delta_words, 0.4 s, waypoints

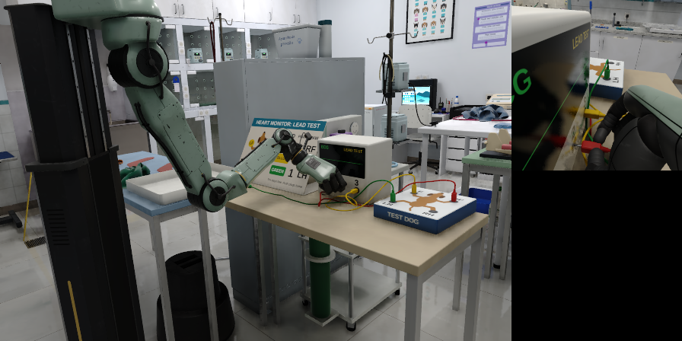R 259 393 1246, 45 85 27, 54 -2 -84, 0, tips 22 41 129, 25 68 132, 8 54 76, -13 52 67. Base. Camera 436, -1 24 97, 100 6 0

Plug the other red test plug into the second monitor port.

R right 8 away 8 ccw 1 close 1t503522488i504480487m500500500r500499500 B500500500
